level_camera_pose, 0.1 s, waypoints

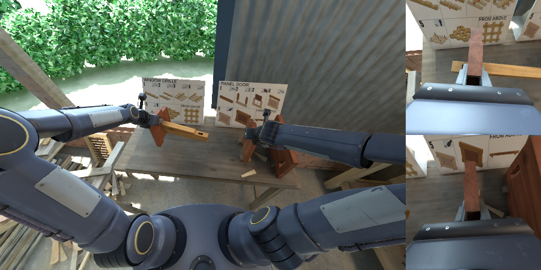R 243 523 417, 6 79 60, 99 0 -11, 24. L -236 504 501, 19 76 62, 96 0 -30, 24. Base. Camera 718, 0 78 62, 100 0 0
R561631354506579560599500489024 L441626375519576562596500470024 B500500500

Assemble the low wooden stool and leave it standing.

R561624354507578562599500489000 L441626375520576562596499470000
